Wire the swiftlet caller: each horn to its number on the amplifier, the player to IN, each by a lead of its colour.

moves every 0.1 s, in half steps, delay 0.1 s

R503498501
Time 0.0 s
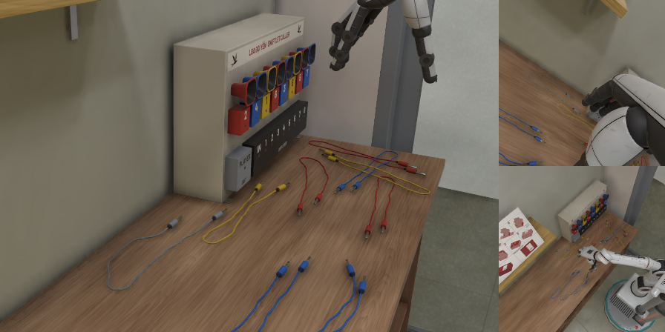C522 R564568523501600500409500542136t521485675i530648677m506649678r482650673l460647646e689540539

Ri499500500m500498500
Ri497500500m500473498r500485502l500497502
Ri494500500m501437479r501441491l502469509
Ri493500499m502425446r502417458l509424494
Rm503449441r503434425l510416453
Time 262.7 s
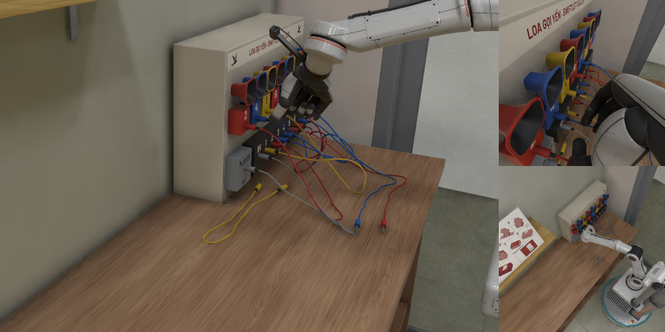C522 R522626613454588514539506592011t524543655i525590657m509561605r486557594l469555585e642547556

R461528408499500498500
R461532410499500498500
R460536411500500500500
R460538411500500500500
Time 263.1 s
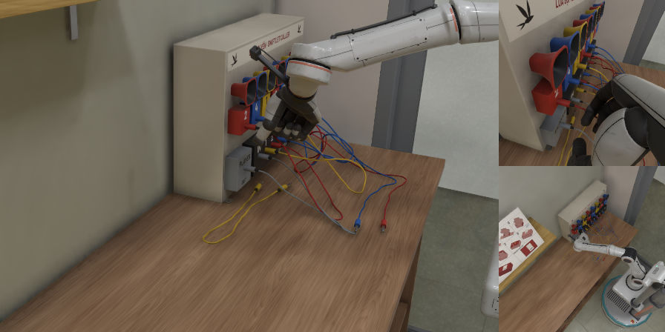C522 R513634592455588515540504592011t524543655i525590657m509561605r486557594l469555585e633551551

R461540414502500499500
R460542417
R459546418500500500500
R460548421500500500500
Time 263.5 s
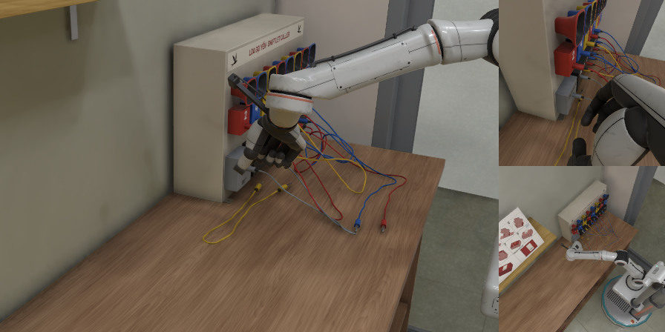C522 R504643574456588517541502591011t524543655i525590657m509561605r486557594l469555585e621559544

R460554421500500500500
R460556426501500502500
R461560432503500501500
R464562439
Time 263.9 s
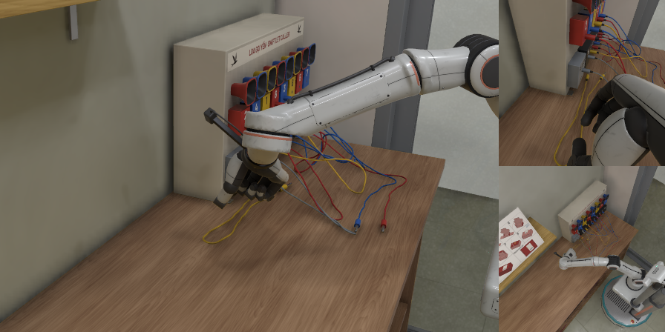C522 R495656557457588519542500591011t524543655i525590657m509561605r486557594l469555585e609571535

R472554456500500500500
R482540476
R492520488
R499504498
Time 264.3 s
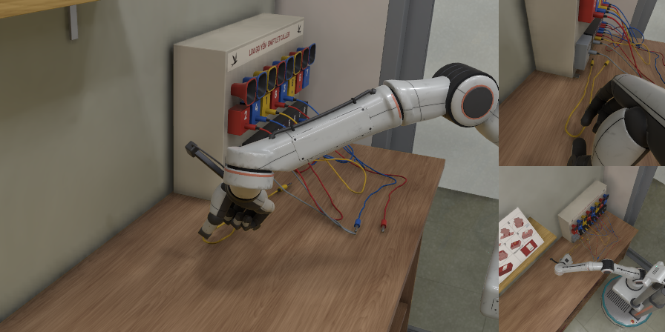C522 R490666550458588520542499591011t524543655i525590657m509561605r486557594l469555585e603581531

hold
hold
hold
hold
R504496503
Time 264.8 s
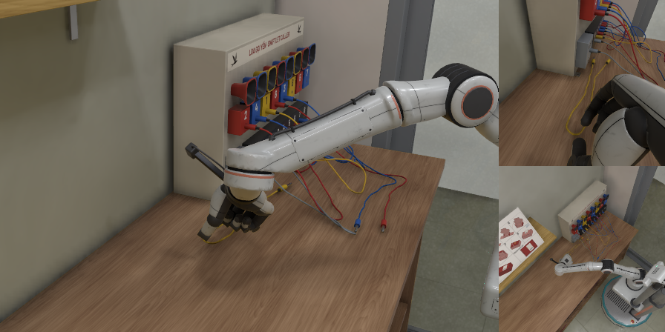C522 R490666550457588520542500591011t524543655i525590657m509561605r486557594l469555585e603580531

hold
hold
hold
R496512515t500503500i500497500
R490528529t500502499i500497499m500501500l501500499
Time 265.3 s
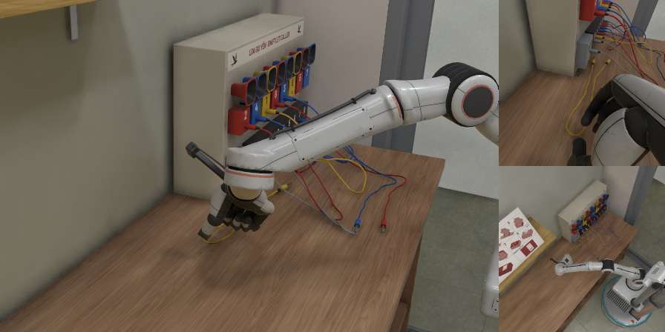C522 R490666551457588519542500591011t524544655i525590657m509561605r486557594l469555585e603581532

R488540535t501509497i502491496m500501497r500501497l501501497
R490542531t500503500i500497500m500501500r500501500l501500500
R496540520t501505498i501494498m500500499r500500499l500500499
R499532507t499497502i499502502m500500502r500499502l500500501
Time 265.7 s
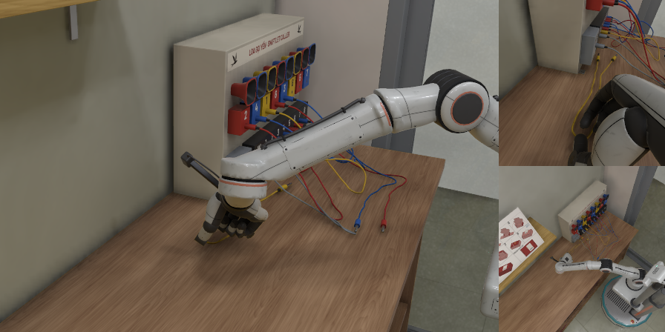C522 R487675558457588519542500591002t525550653i526584656m509562604r486558593l470555584e599585534

R503516501t500501500i500497499m500500501r500499500
Rt499497502i499502502m500500502r500500501
R503502501i499502501
Ri499503502
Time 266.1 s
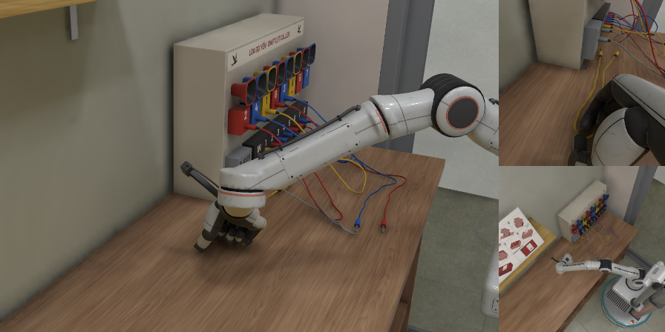C522 R487678558457588519542500591002t525550654i525584656m509562605r486557594l470556584e599586534

Rt499501501i500499501
Rt499504501i500496501
R503502501501500497500t500504501
Rt500504500i501495500
Rt500503500i501495500
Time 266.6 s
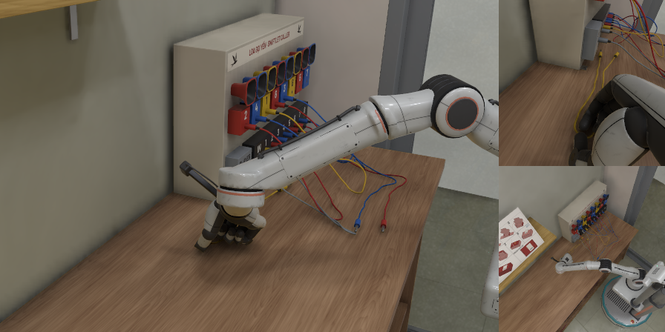C522 R487678558458589520542500591000t525553654i526580657m509562606r486557594l470556584e599587534

Rt499503500i500495500
Rt499503500i500496500
Rt499503500
Rt499503500i500495499
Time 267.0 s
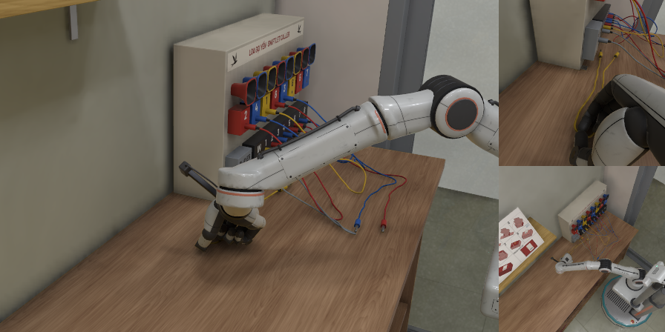C522 R487678558458589520542500591000t525556654i526575657m509562605r486557594l470556584e599587534

Rt500504500i501495499
hold
Rt500501499i501498498
Rt500503498i501495497m500500496r500501496l501500497
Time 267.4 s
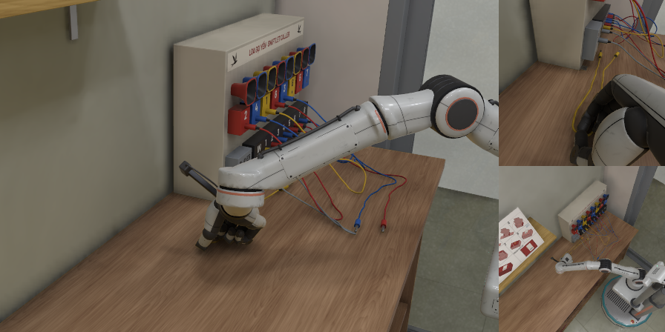C522 R487678558458589520542500591000t525557655i527574657m509562606r486557594l470556584e599587534

Rt500504498m500499495r500500496l501501496
R503498501m500500495r500500496
R504494498m500500495r500500496l501501496
R509494487501498502500m500500495r500500496
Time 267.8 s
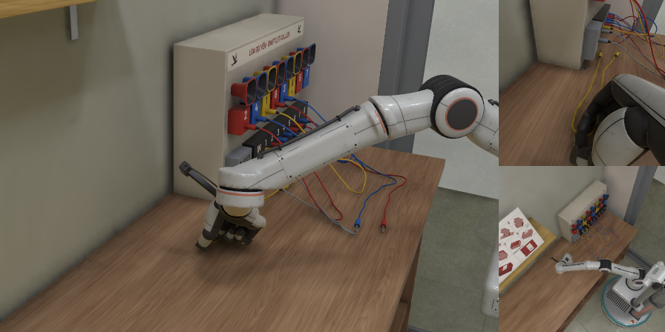C522 R487678558458589520542499591000t525557655i527574657m509562599r486557588l470557579e599587534

R517496470499494503500t499503499i500496498m500500496r500501496l500501497
R527494450500490500500t499502499i500497498m500501497l500501498
R534490437500486500500m500501499r499502498l500500499
R540492430500484500500r499501500l500500501
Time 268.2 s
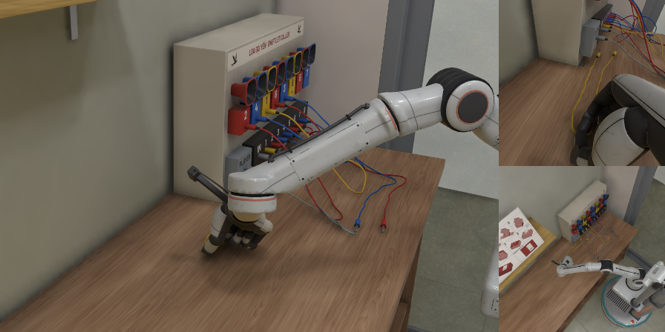C522 R492677547456588517535500594000t525556655i526574657m509562595r486558585l470558576e604580530

R543492428500484500500m500500501
R543492428500484500500t500503499
R545492432499484498500i501496498l501500500
R548494433499484498500m500500499r500501499l501500499
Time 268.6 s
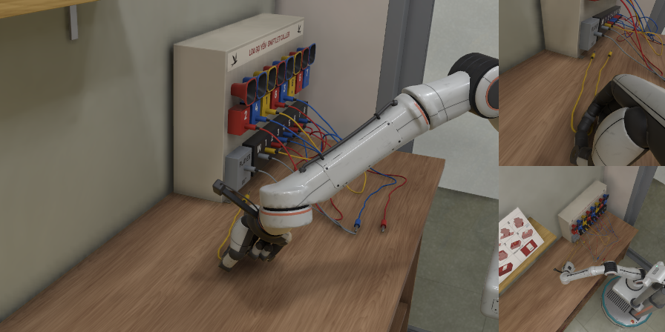C522 R501676532454588511523499597000t525557655i526574657m509562595r486559585l469558577e611572525

R550494432499484498500t500504498i501495497m500501498r500501498l501500498
R551496436499486498500m500501497r500501497
R552496437498484501500l500500498
R555498438498484501500t500503499i501496498
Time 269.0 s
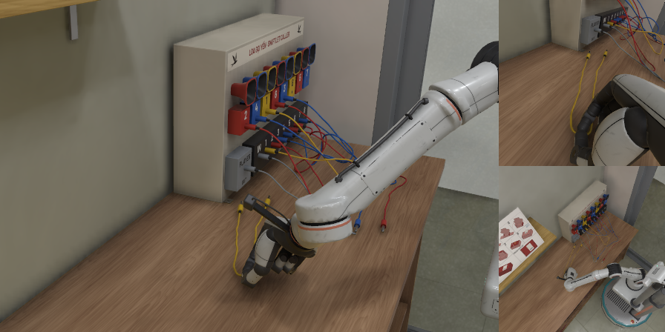C522 R512675517453588506511500599000t525557655i527574657m509563593r486560583l469558575e620566521

R557498438499484498500m500500501l501500500
R556498440499484498500r500500501l501500501
R557498444499484498500t500504498
R562500444499484498500t499503498m500500499r500500499
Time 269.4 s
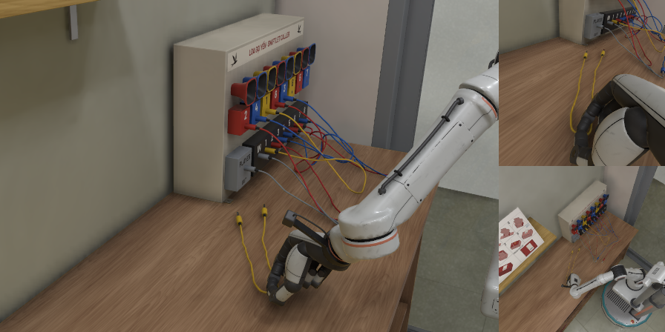C522 R524675503453588500499499600000t525557655i527574658m509563593r486560583l469558575e628561518

R562500444499486498500r500500499
R561502447499486498500t500504498i501495497l500500499
R564504447499484498500r500501499
R565504451500484500500i500496497
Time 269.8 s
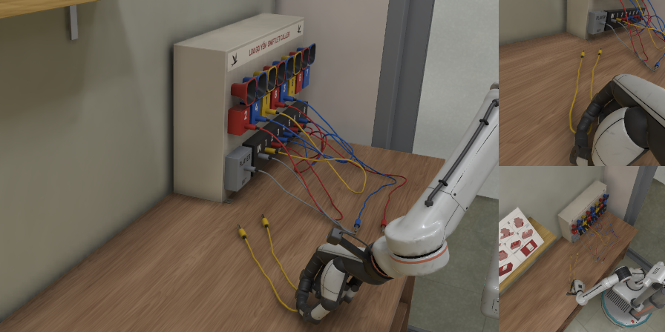C522 R538676490453588495487499599000t525557655i527574657m510563592r486560582l469558575e636557516

R564504454500484500500
R555504463497486499500t500503499
R541502474499490498500t500504498
R523500487499496498500i501495497
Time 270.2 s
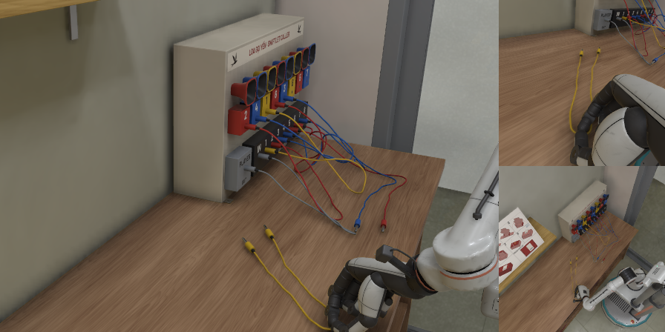C522 R550677482453588490477499597000t525557655i526574657m510563592r486560582l469558574e643554515

R507500497t500503499i501496498
hold
Rt500502499i501497498m500499502r500499502l501500502
Rm500499503r500499503
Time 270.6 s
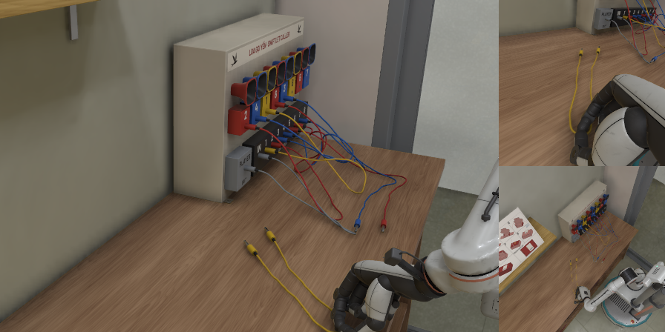C522 R551677481454588490477500597000t525557655i527574657m510563593r486560582l469558575e643554515

Rl501499502
Rm500500502
R500500500r500499501l501500501
hold
R501500502
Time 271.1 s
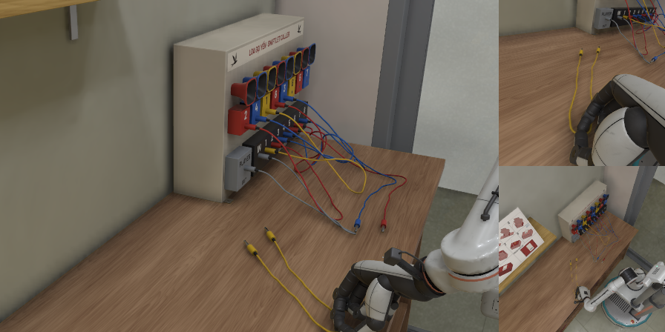C522 R550677481454588490477500597000t525557655i527574657m510562596r486559585l470557577e643555514

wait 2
Rt499501499i500498498m499500501r499500501l501500501
Rt499495500i499505499m499500503r500500503l500499502
Rt499489500i498513499m500498506r500499507l501498506
Rt500488500i498514500m500498506r500499507l500499506
